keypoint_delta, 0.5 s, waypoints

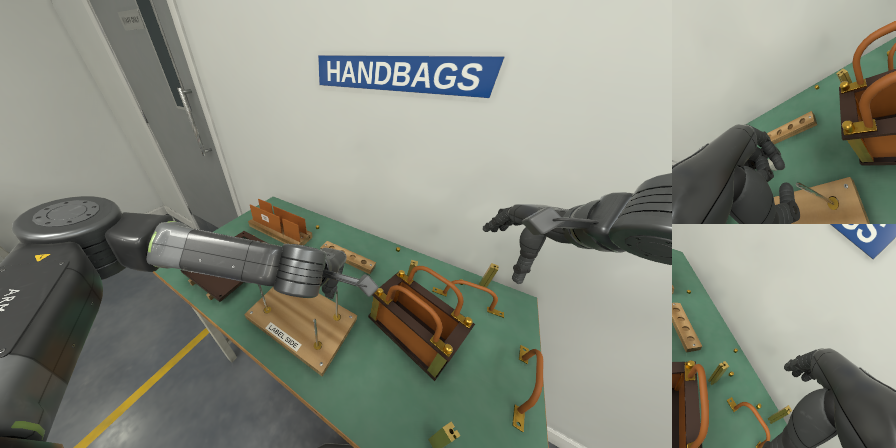R 323 305 313, 1 98 17, 4 -17 98, 96, tips 15 -12 123, 21 106 124, 4 106 125, -13 107 122, -28 104 102. L -3 445 340, 3 99 10, -30 10 -95, 8, tips 17 -31 106, 18 -63 108, 7 -44 74, -10 -40 66, -21 -40 59. Base. Camera 1409, 0 61 79, 100 0 0

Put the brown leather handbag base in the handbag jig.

R500500500500500500500501500 L500500501490502468511496531t500524515i498471508m498488524r499499514l500501507 B500500500
